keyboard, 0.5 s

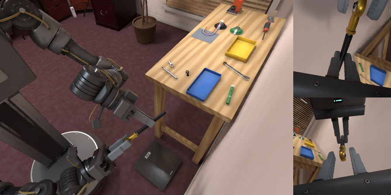R -85 496 215, 80 -34 49, 16 -66 -74, 32. L -12 458 263, 75 62 -21, -24 56 79, 11. Camera 683, -4 79 61, 100 5 0

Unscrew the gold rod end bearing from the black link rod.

R> x32 L> x11
